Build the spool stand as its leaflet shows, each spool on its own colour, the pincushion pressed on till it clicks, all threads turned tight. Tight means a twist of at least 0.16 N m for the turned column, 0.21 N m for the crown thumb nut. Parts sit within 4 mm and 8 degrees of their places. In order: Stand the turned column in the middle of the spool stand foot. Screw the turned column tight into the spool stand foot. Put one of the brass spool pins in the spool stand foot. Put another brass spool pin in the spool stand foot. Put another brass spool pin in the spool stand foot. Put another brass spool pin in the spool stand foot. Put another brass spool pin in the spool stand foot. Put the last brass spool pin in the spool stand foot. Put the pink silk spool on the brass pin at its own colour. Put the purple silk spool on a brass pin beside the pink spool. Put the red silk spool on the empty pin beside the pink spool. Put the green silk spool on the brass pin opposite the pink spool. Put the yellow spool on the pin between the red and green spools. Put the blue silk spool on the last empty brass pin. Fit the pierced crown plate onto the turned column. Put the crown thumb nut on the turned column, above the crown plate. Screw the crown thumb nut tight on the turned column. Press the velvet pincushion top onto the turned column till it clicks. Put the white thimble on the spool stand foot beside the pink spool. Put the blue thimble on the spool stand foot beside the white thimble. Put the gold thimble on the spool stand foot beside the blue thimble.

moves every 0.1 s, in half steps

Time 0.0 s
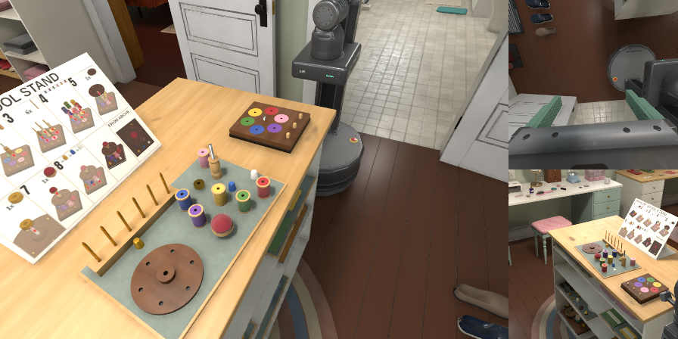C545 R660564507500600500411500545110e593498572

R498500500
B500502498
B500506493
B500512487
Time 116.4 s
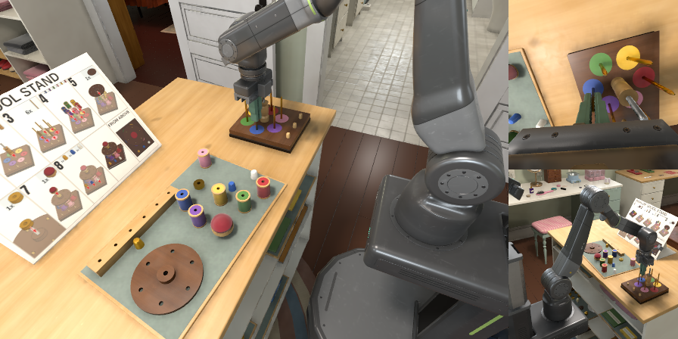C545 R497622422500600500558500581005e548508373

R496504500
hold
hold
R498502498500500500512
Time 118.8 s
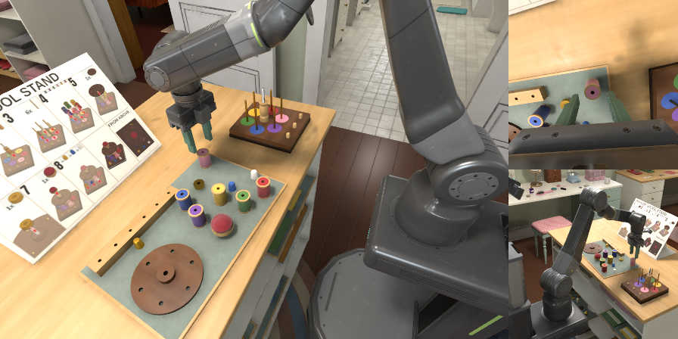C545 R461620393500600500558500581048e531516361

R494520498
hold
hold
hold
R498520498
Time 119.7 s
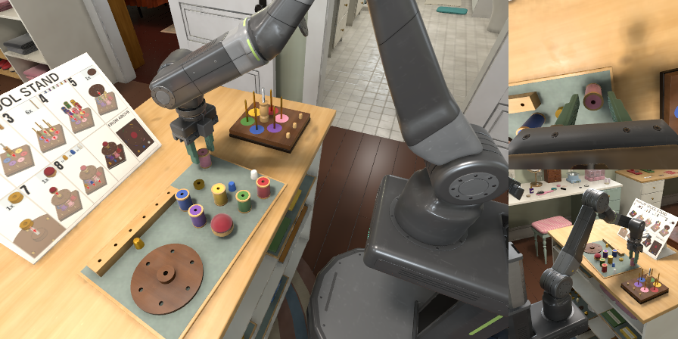C545 R461629393500600500558500581048e527519362

hold
hold
R496502498500500500474
hold
hold
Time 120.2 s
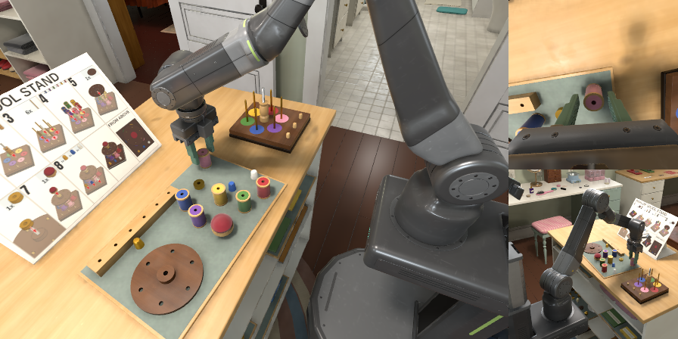C545 R461629393500600500558500581048e527519362

hold
hold
R498504500
R498500500
R500486502
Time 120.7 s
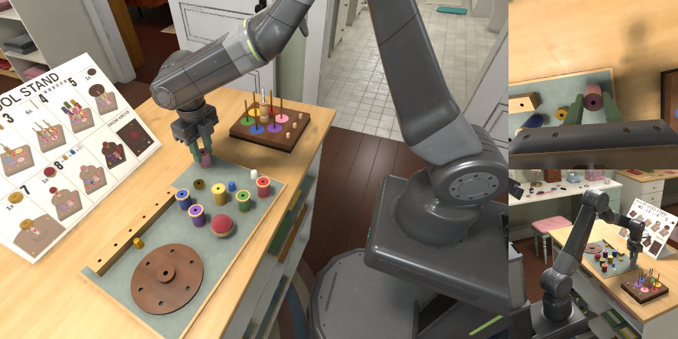C545 R461629393500600500558500581031e527519362

R506466506
R521448519
R540438535
R555442548
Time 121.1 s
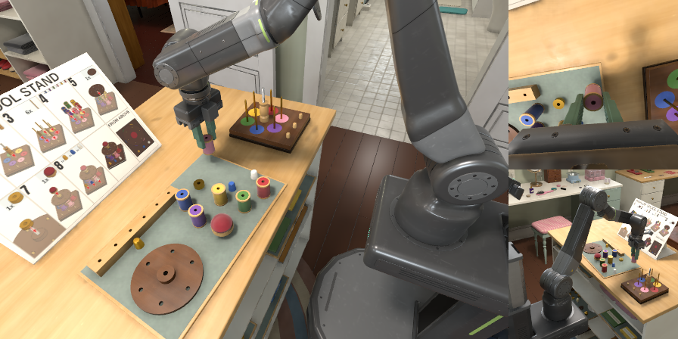C545 R466618397499600500558501581031e535514363

R563450552
R567454554
R567456554
R569456557
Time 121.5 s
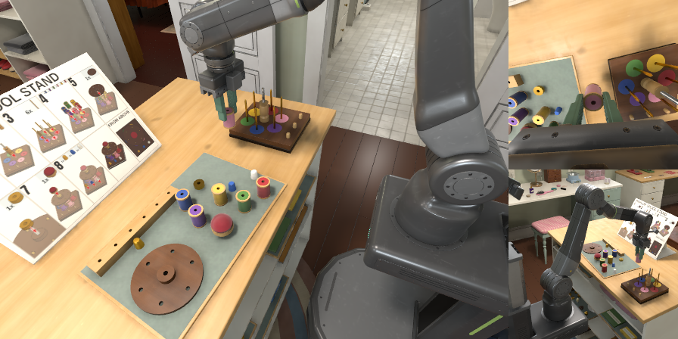C545 R481607409499600500558501581031e548507365

R569456557
R567456554502500498500
R567456554
R567456556
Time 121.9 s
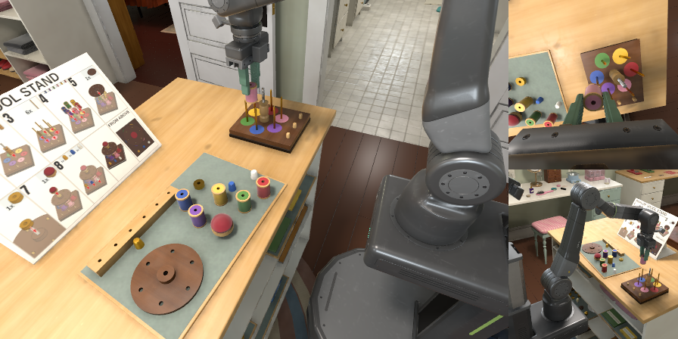C545 R496596421499600500558500581031e559503367

R567460556
R567478554
R561500550
R538522533
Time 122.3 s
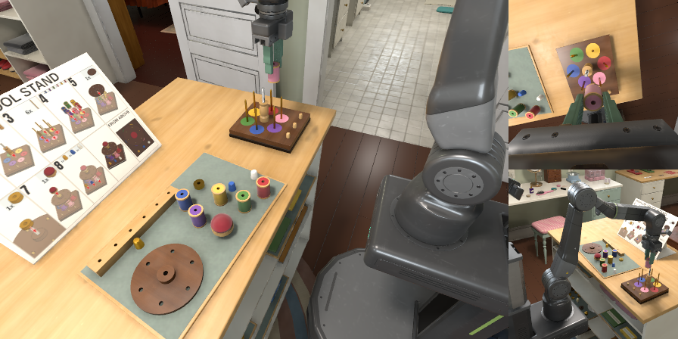C545 R511591433499600500558500581031e566501369

R513530513
R500524502
R496510500
hold
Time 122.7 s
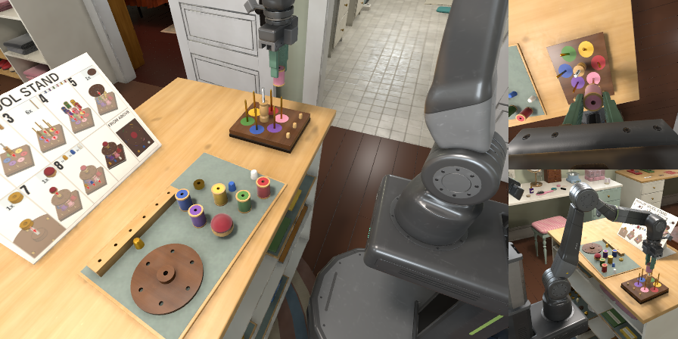C545 R513595435500600500558500581031e566501370

hold
R500514496
R506526494
R506532494
R502530494
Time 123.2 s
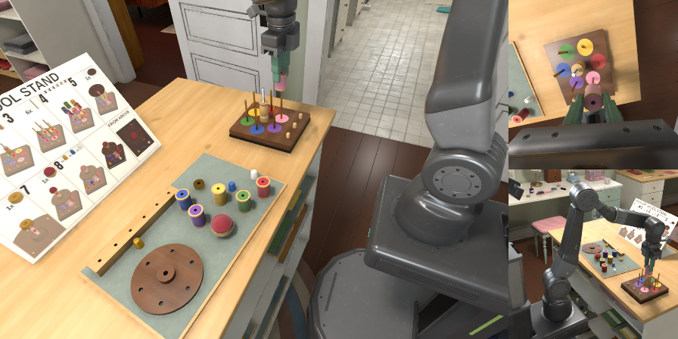C545 R515599435500600500558500581031e566501370

R500528496
R498522498
R498520500
R496520500
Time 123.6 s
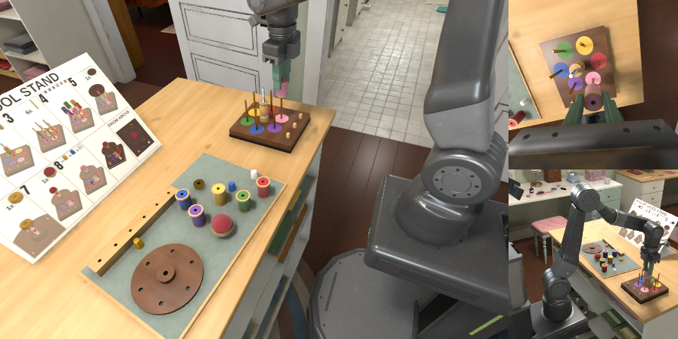C545 R515604434500600500558500581031e565502371

R496518500
R496520498
R496528498
R496538500
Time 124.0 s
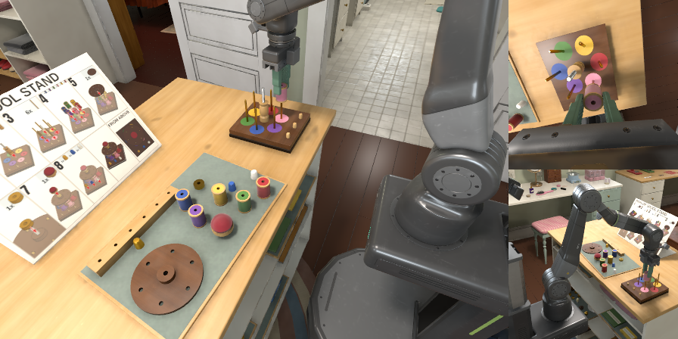C545 R515608434500600500558500581031e563503372

R498548500
R498554500
R496552498
R496546498
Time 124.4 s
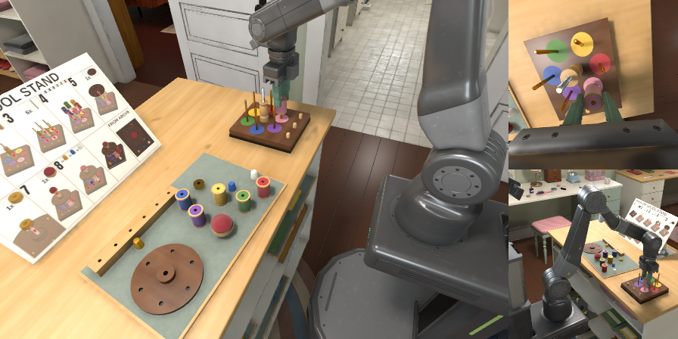C545 R515619434500600500558500581031e558505376

R498534500
R498522500
hold
hold
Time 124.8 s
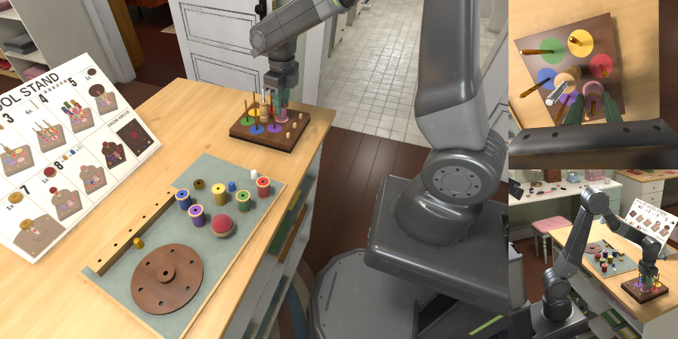C545 R515623434500600500558500581031e556506377

hold
R498504500500500500510
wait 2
R496502498
hold
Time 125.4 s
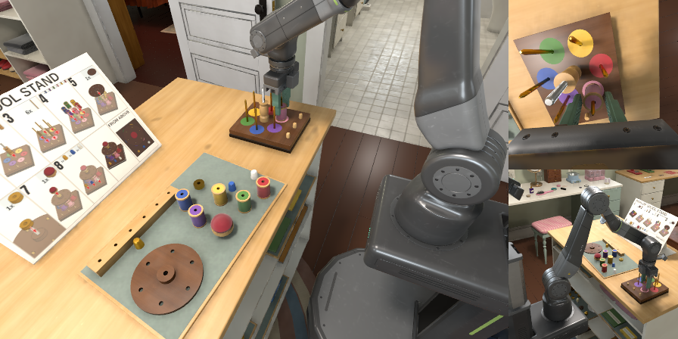C545 R515623434500600500558500581041e556506377

hold
R498492500
R498472500
R496444500
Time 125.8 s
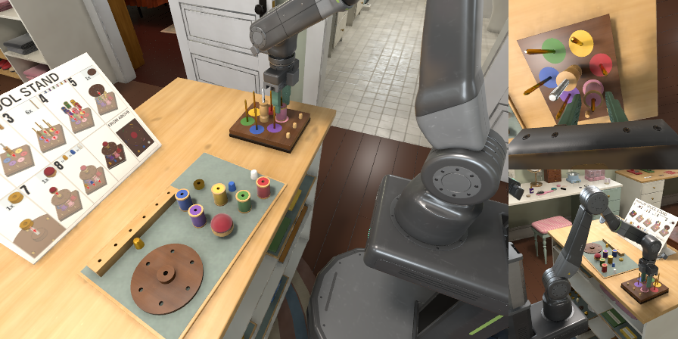C545 R515620434500600500558500581041e558505376

R496418500
R487416483500500500507
R471434454
R454464429
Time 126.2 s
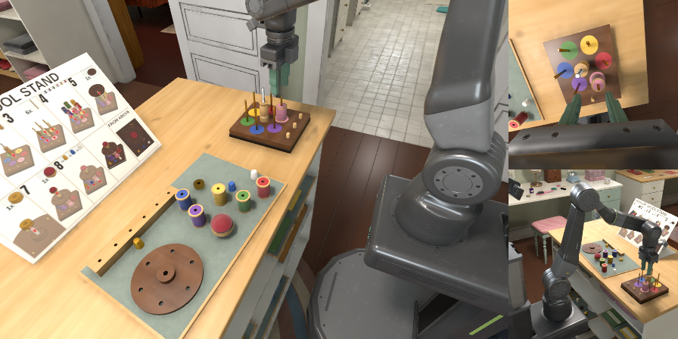C545 R513603430499600501558500581047e565501369

R445496416498500498500
R444516410
R442524408
R442522408
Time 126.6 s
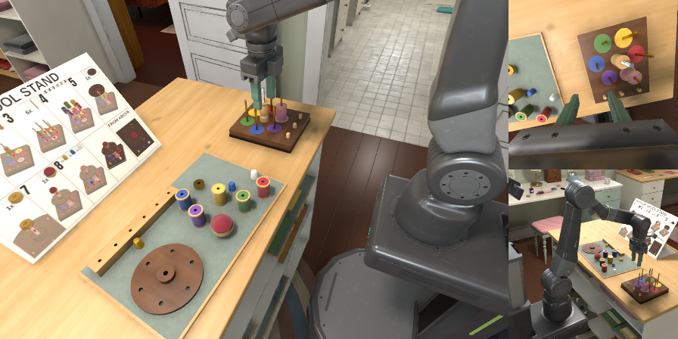C545 R501604411500600500558500581048e563501362

R442522408
R442522408
R442522408
R442520408
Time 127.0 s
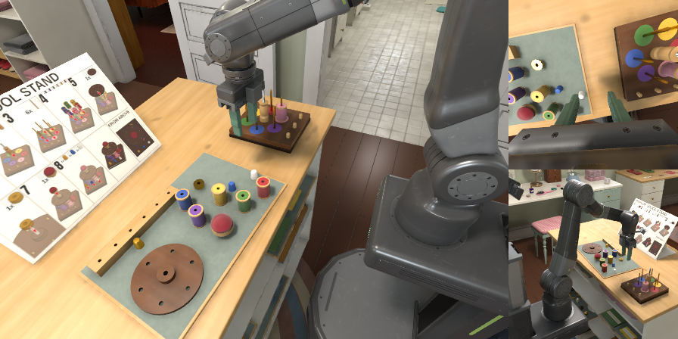C545 R489608391500600500558499581048e557502357

R442520408
R442520408
R442522408
R442522408
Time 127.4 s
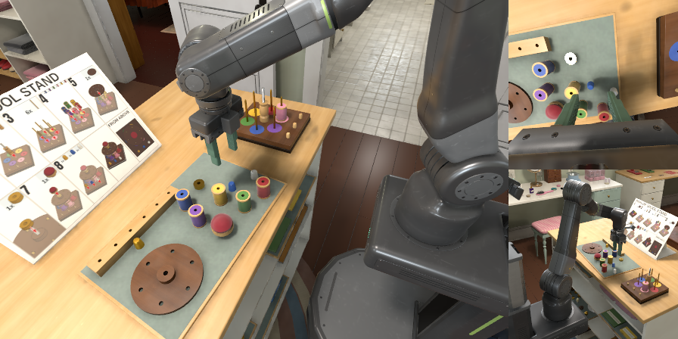C545 R478612370500600500558499581048e549505350

R442522408
R444522410
R445526414
R456532433
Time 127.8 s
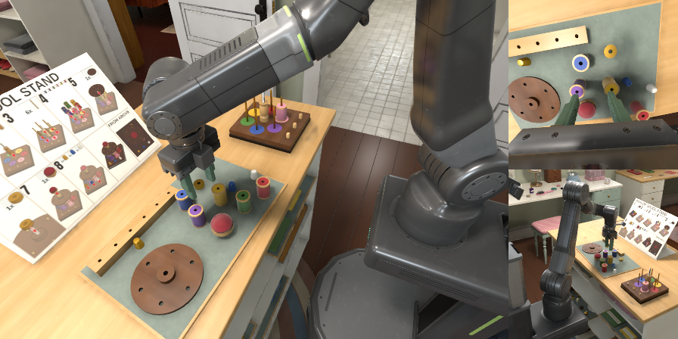C545 R466616351500600500558499581048e540510343

R474538462
R487530485
R494516494
hold
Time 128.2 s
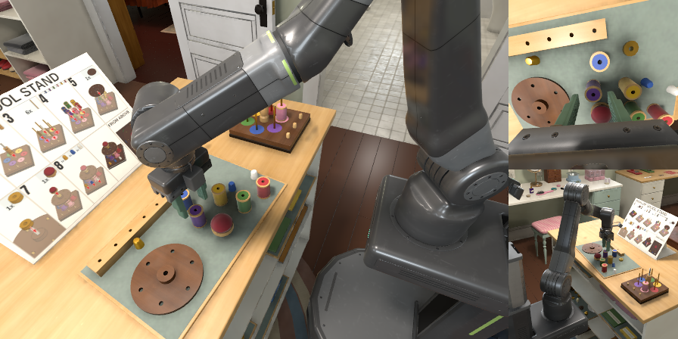C545 R463622346500600500558500581048e535513340

hold
hold
R498518500
R498534500
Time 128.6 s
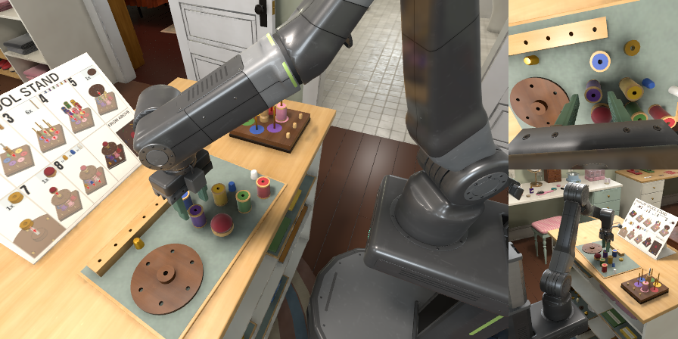C545 R463624346500600500558500581048e535513340

R498538500
R496532500
R498520500
hold
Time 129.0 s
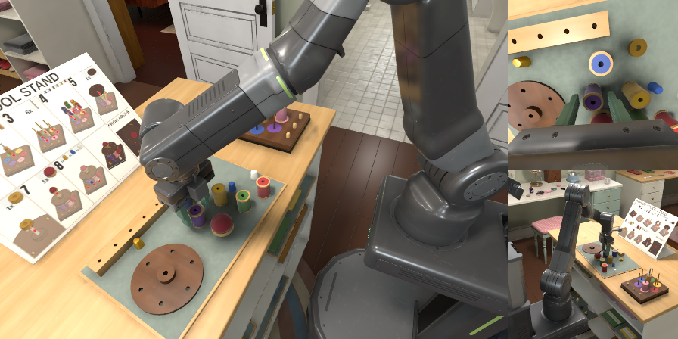C545 R463629346500600500558500581048e532515340

hold
R496502498500500500473
hold
hold
hold
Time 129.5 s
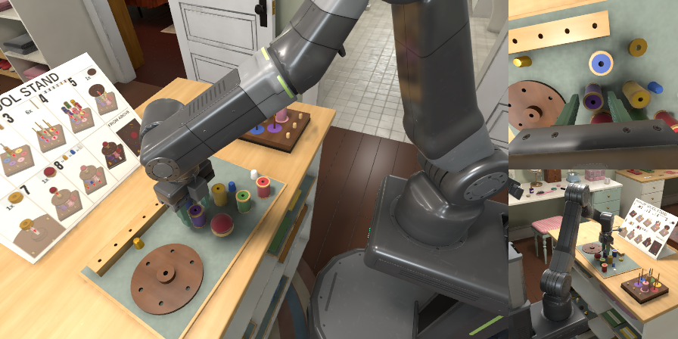C545 R463629346500600500558500581038e532515340

hold
hold
R498500500
R498484502
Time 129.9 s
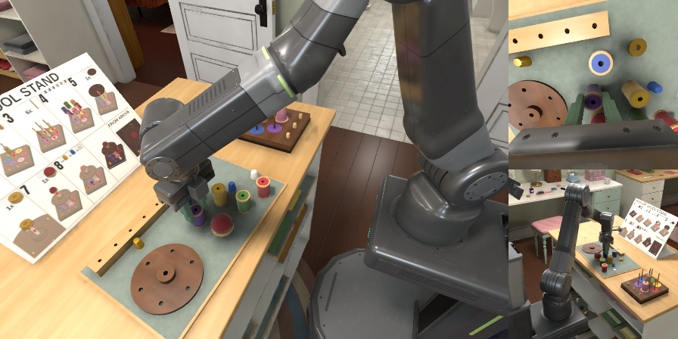C545 R463628346500600500558500581030e532515340

R501464508500498500500
R510442525
R523430544500498500500
R534436562500496498500
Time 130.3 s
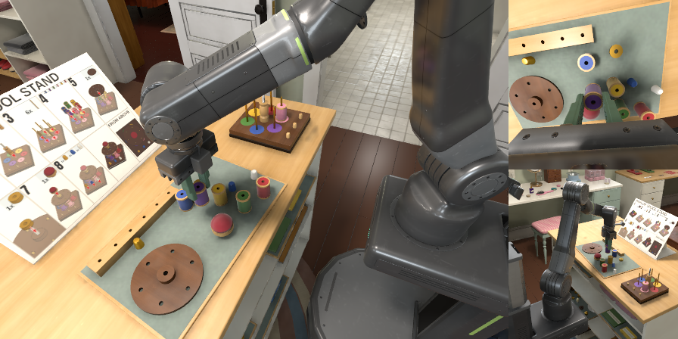C545 R467615353499600499557501582030e540510343

R541452575502496498500
R545466585
R546474589500498498500
R548480589500496498500
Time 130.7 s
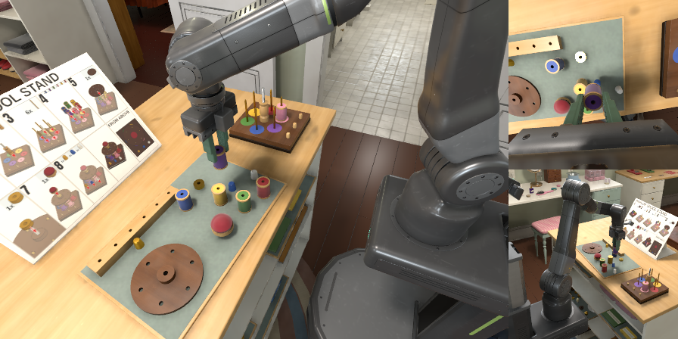C545 R478607372500600499555501584030e551504350

R548482589
R548482589502496500500
R548482589
R548482589
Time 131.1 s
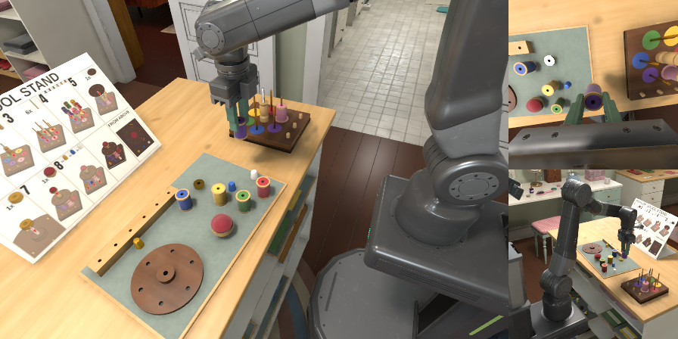C545 R489602392499600500553501585030e559502356

R548482589502498498500
R548482591500496498500
R548482589500496500500
R547482587502496500500
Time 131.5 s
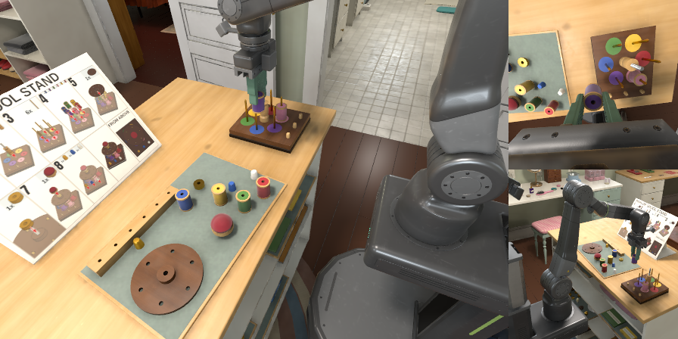C545 R500598411499600499551501586030e564500361

R543482581
R532488562
R519494541500498498500
R507498518
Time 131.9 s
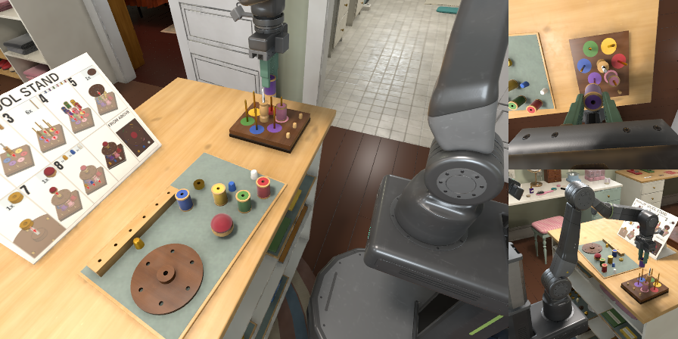C545 R507595424500600500549500587030e566500365

R500502504
hold
hold
R502514496
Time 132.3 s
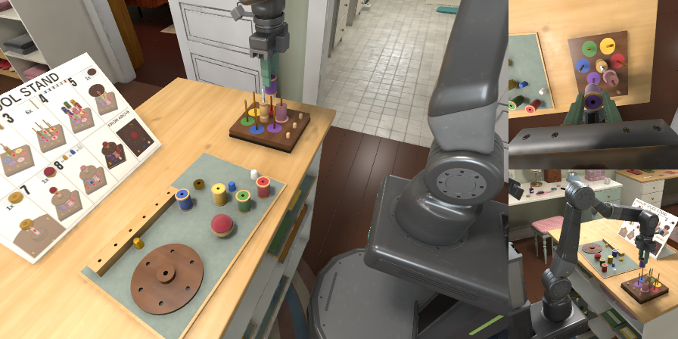C545 R508596423500600500549500587030e566500365

R506528494
R506532494
R504530496
R502528496
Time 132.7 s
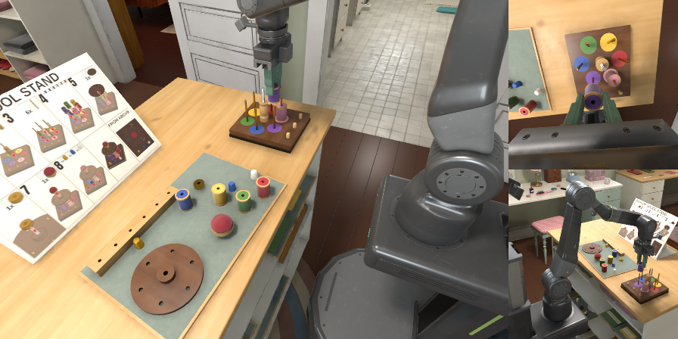C545 R509601423500600500549500587030e566501366

R498524498
R496520498
R496518500
R498518500
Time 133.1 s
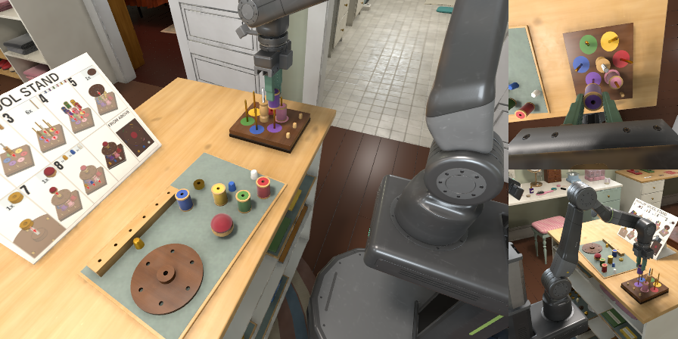C545 R509605423500600500549500587030e564501367

R498520500
R496528500
R496538500
R496550500
